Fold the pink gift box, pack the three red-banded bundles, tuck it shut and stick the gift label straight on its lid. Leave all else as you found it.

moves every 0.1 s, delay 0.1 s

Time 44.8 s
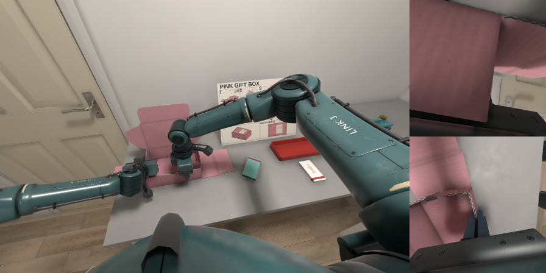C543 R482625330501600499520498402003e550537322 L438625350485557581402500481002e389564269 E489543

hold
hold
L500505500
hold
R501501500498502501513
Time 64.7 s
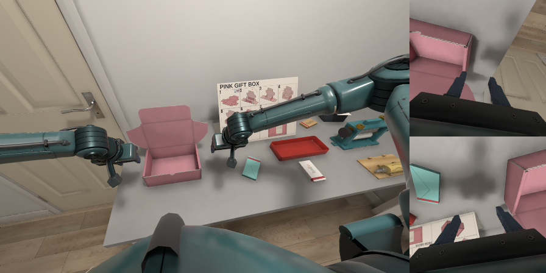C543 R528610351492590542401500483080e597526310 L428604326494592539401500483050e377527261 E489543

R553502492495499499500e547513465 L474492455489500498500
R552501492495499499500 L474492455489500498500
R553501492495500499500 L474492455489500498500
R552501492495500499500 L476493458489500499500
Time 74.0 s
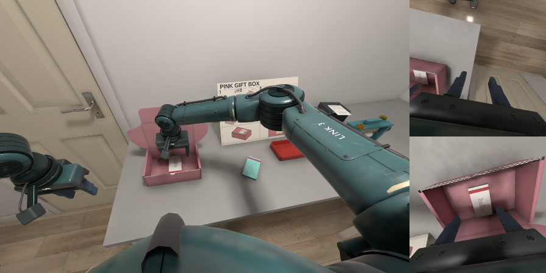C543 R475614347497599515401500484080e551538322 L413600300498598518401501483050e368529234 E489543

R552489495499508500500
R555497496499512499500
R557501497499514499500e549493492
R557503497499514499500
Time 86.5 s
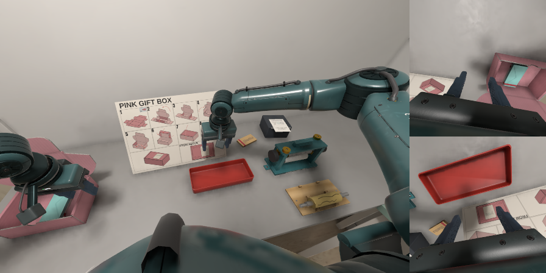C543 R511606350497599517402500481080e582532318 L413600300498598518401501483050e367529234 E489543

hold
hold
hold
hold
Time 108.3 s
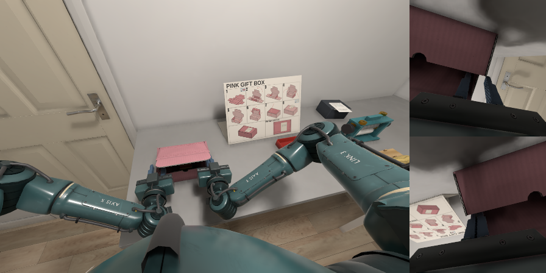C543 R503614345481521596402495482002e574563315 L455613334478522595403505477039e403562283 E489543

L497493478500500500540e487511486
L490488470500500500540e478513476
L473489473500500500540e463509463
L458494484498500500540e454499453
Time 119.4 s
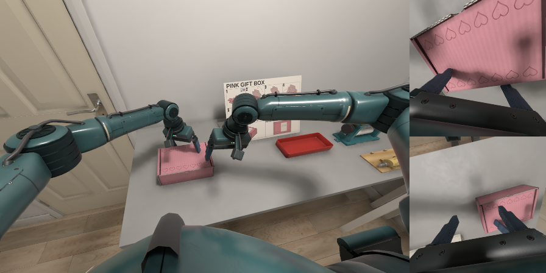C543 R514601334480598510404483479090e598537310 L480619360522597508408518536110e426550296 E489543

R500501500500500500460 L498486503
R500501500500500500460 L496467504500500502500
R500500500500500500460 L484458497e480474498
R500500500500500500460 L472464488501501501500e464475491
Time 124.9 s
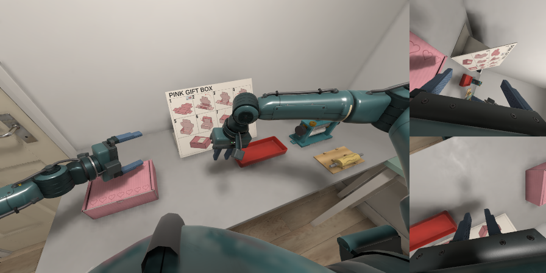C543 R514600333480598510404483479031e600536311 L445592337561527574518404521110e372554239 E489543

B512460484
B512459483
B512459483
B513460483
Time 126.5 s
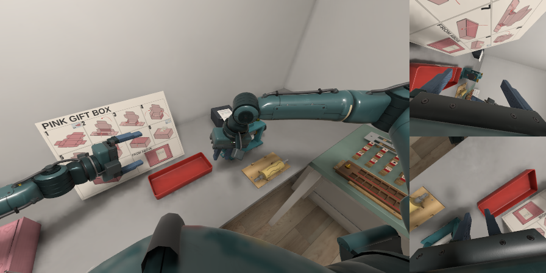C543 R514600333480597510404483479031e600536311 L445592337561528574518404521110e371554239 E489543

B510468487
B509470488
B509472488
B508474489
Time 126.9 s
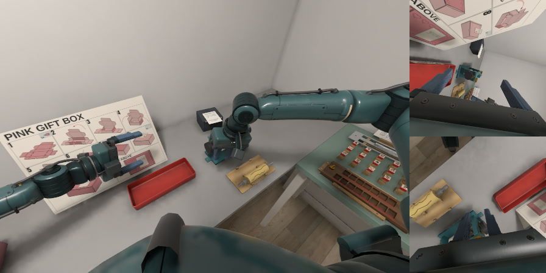C543 R514600333480597510404483479031e600536310 L445592337561527574518404521110e371554239 E489543

B508476490
B507478491
B506480491
B506483492
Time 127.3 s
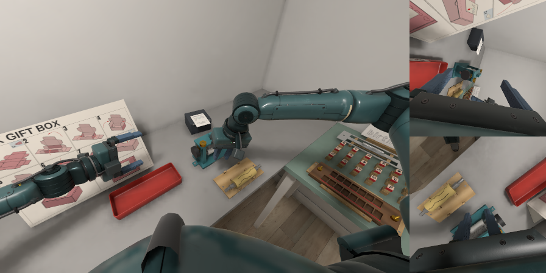C543 R514600333480597510404483479031e599536310 L445592337561527574518404521110e371554238 E489543

B505485494
B504487495
B503489495
B503491496
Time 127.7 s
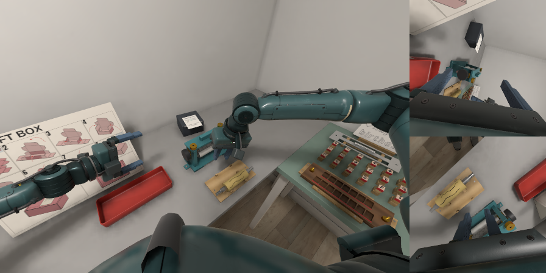C543 R514600333480597510404483479031e598536310 L445592337561527574518404521110e370554238 E489543

B502494498
B501496499
hold
hold
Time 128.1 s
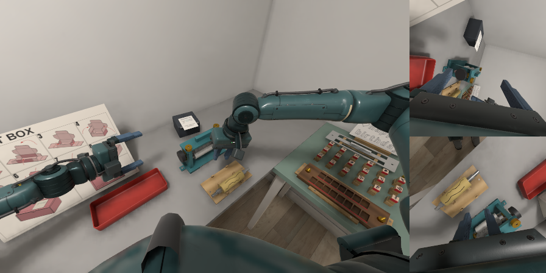C543 R514600333480598510404483479031e598536310 L445592337561527574518404521110e370554238 E489543

hold
L501499503500500500460
L509493518500500500460
L518486535500500500460
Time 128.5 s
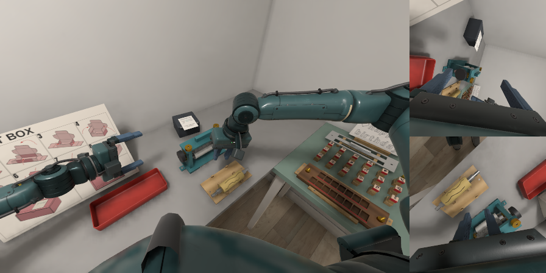C543 R514600333480598511404483479031e598536310 L446590340562527574518404521100e371553241 E489543

L522483543500500500460
L521483544500500501460
L521483543500500501460
L521483543500500500460
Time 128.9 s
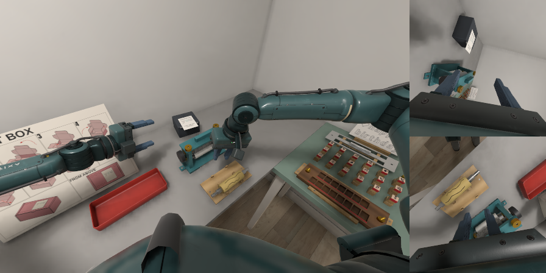C543 R514600333480598511404483479031e598536310 L456583358562527574518404521064e378547261 E489543

L522483543500499500466
L521485542
L517495535
L512510526
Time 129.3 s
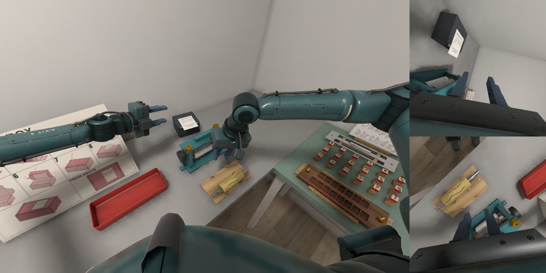C543 R514600333480598511404483479031e598536310 L463577374561527574518404521033e389542276 E489543

L505529514
L499544504
L497551500
L497547500500500499500
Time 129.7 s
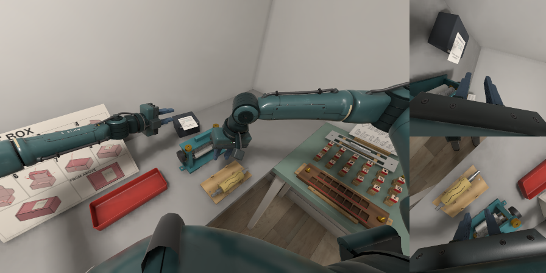C543 R514600333480598510404483479031e598536310 L465591379561528574518404521030e394557278 E489543

L499531499
hold
hold
hold
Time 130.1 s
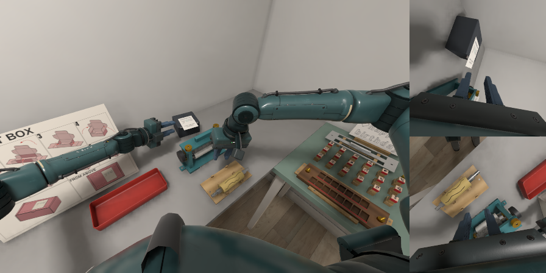C543 R514600333480598510404483479031e598536310 L465602379562527574517404521030e396564276 E489543

L499500500
hold
L503506504500500500495
L510518512
L515526517
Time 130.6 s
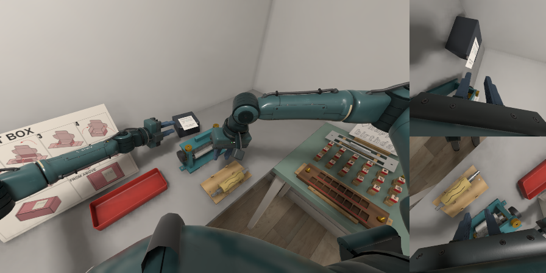C543 R514600333480598510404483479031e598536310 L465603381561527574517404521025e400567278 E489543

L516525519
L515519517
L513513515
L511507514
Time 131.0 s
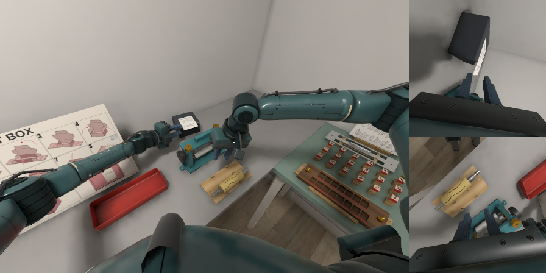C543 R514600333480598510404483479031e598536310 L472613388562527574517404521025e413573283 E489543

L510505512
L507503509
hold
hold
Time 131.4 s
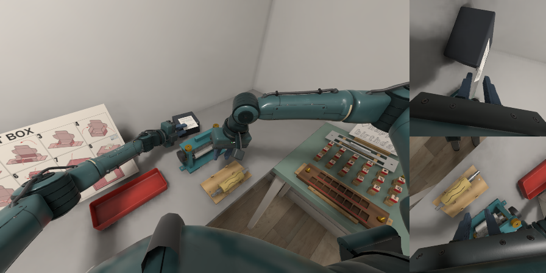C543 R514600333480598510404483479031e598536310 L475615393562527574517404521025e420574285 E489543

hold
hold
L500500500500500500475
hold
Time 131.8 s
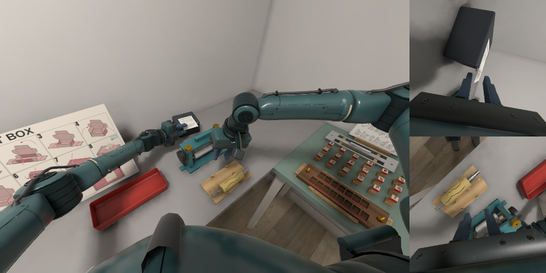C543 R514600333480598510404483479031e598536310 L475615393562527574517404521020e419574285 E489543

hold
hold
hold
L500501500
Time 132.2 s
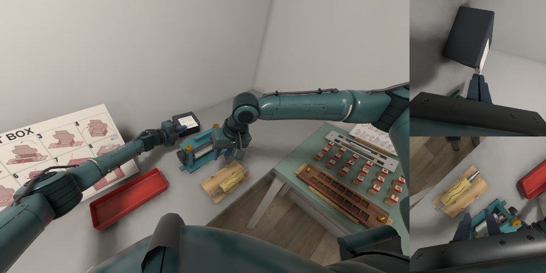C543 R514600333480597511404483479031e598536310 L475614393562527574517404521000e419574286 E489543

hold
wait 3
L500502500
L500497500
L500491500
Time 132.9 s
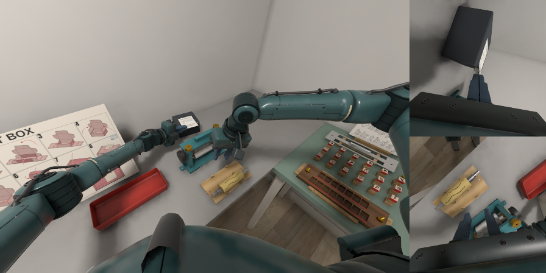C543 R514600333480598510404483479031e598536310 L475614393562527574517404521000e419573285 E489543

L500482500
L499475498
L494466493
L489460486
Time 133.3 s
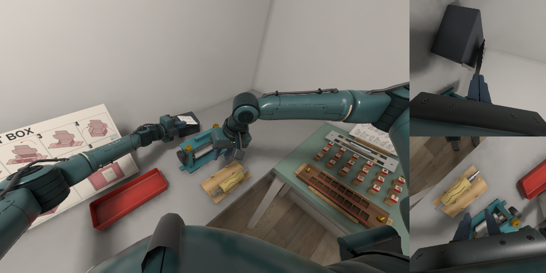C543 R514600333480597510404483479031e598536310 L475604392561527574517404521000e411566286 E489543

L486460478500502500500
L486463472501504499500
L486466467502507497500
L485467463503508496500
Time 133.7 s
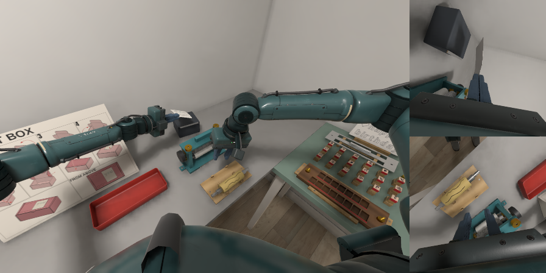C543 R514600333480597510404483479031e598536310 L468586378567524570516403518000e395554279 E489543

L485467462503509496500
L487470461503509497500
L494480459503508497500
L502491456503506497500
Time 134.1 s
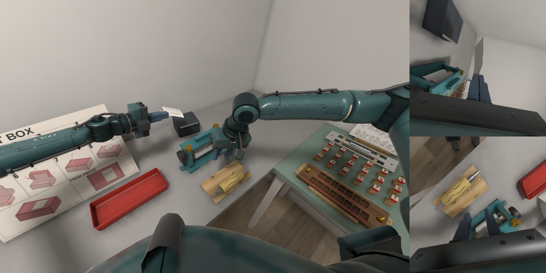C543 R514600333480597510404483479031e598536310 L464575363574519564514402513000e382550267 E489543

L509501453502505498500
L513506452502505498500
L515509452502505498500
L514509456502504498500
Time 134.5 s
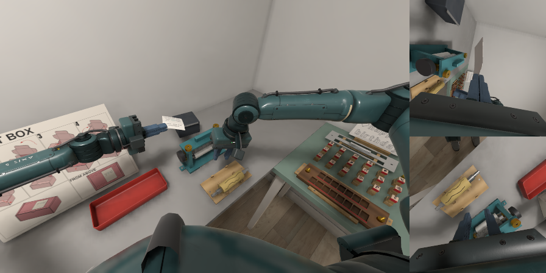C543 R514600333480597510404483479031e598536310 L468578343579515559512401509000e376556255 E489543

L508505472
L503502489
hold
hold
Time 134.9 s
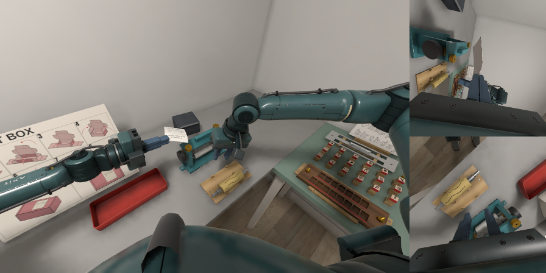C543 R514600333480598510404483479031e598536310 L471579335580514558511401508000e375558251 E489543

hold
hold
hold
B499502501
B498505502
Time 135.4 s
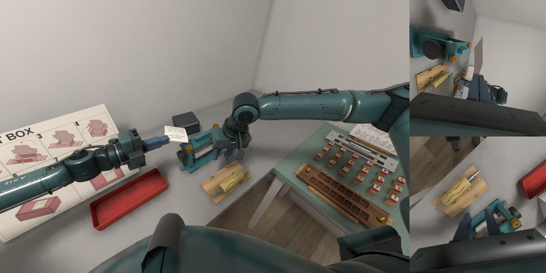C543 R514600333480597510404483479031e598536310 L471579336580514558511401508000e375558251 E489543

B498508503
B497510504
B496512505
B495514506
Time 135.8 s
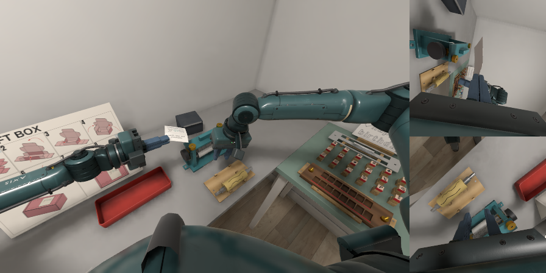C543 R514600333480597510404483479031e599536310 L471579336580514558511401508000e376558251 E489543

B495516507
B494519508
B493521509
B492524510
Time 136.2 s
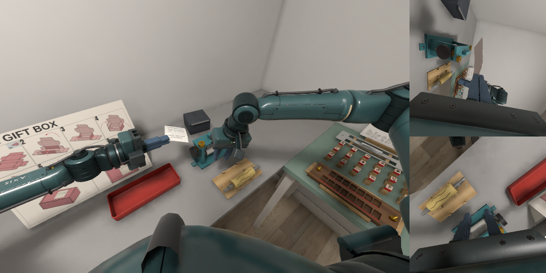C543 R514600333480598510404483479031e598536310 L471579336580514558511401508000e375558251 E489543

B491525511
B491527512
B491529513
B490531513
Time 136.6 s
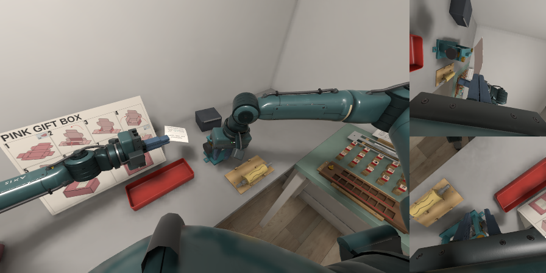C543 R514600333480597510404483479031e598536310 L471579336580514558511401508000e375558251 E489543

B489532514
B488533514
B488534515
B488536515
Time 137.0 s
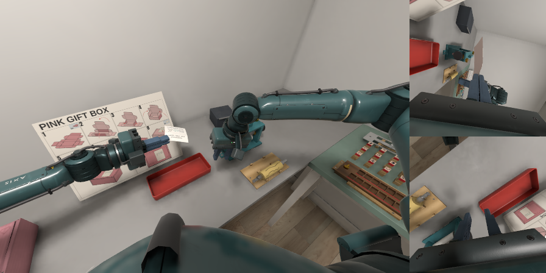C543 R514600333480598510404483479031e598536310 L471579336580514558511401508000e375558251 E489543

B488538516
B487539517
B487539517
B487539517
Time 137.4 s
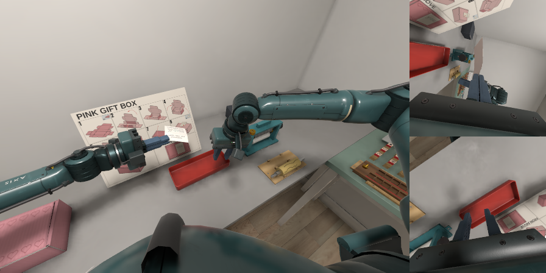C543 R514600333480598510404483479031e598536310 L471579336580514558511401508000e375558251 E489543

B486540517
B486540517
B486541518
B486541518
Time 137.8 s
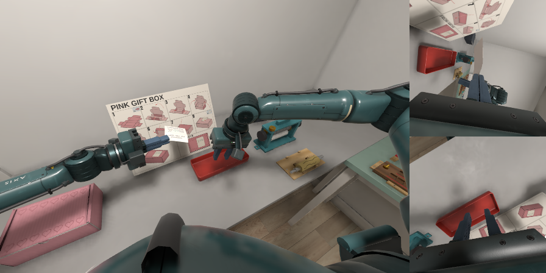C543 R514600333480598510404483479031e598536310 L471579336580514558511401508000e375558251 E489543

B486541518
B487540517
B487539517
B487539517
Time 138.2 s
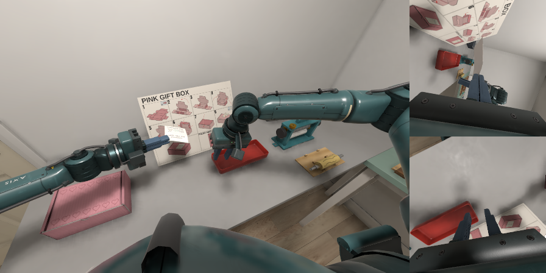C543 R514600333480598510404483479031e598536310 L471579336580514558511401508000e375558251 E489543

B487538516
B487538516
B487537516
B488536516
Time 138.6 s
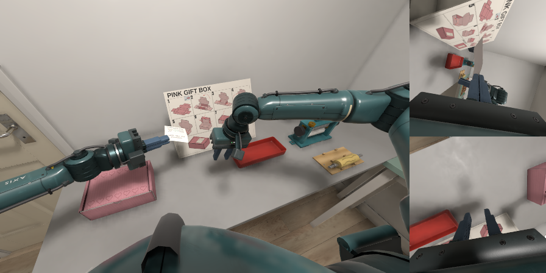C543 R514600333480598510404483479031e600536311 L471579336580514558511401508000e377558253 E489543

B489535515
B489533514
B489531513
B490530513
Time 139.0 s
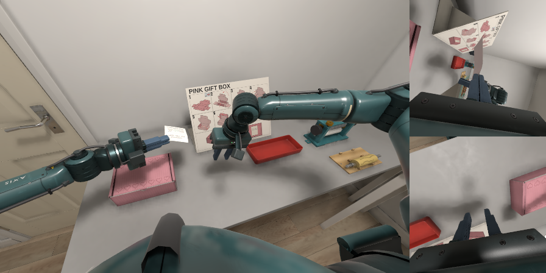C543 R514600333480598510404483479031e598536310 L471579336580514558511401508000e375558251 E489543

B491528512
B491526511
B492524510
B493522510
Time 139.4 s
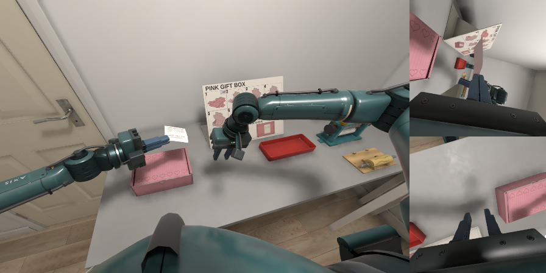C543 R514600333480598510404483479031e598536310 L471579336580514558511401508000e375558251 E489543

B493521509
B494519508
B495516507
B496513506
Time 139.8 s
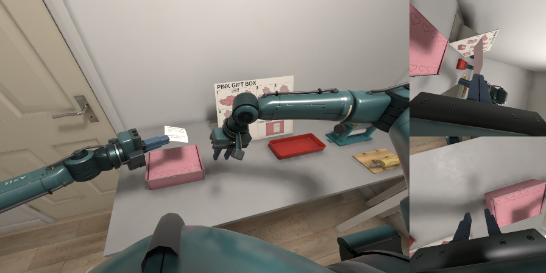C543 R514600333481598511404483479031e598536310 L471579336580514558511401508000e375558251 E489543

B496511505
B497508503
B498506502
B499504502
